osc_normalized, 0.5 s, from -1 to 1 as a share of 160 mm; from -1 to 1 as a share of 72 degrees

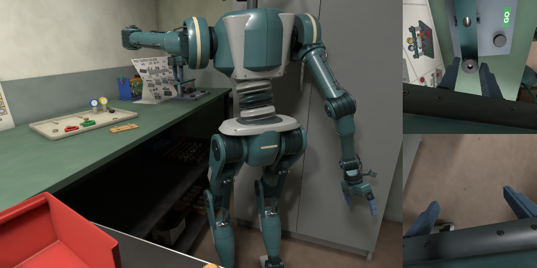R -156 -444 494, -27 -21 -94, -96 -5 29, 110. L 484 244 1030, 0 0 -100, -79 -61 0, 34. Base. Camera -870 368 1181, 93 -16 -34, -19 -98 -5

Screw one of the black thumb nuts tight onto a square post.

[0.000, 0.000, 0.000, 0.000, 0.000, 0.000, -1.00, 0.000, 0.002, 0.000, -0.006, -0.003, 0.803, 0.38, 0.000, 0.000, 0.000]
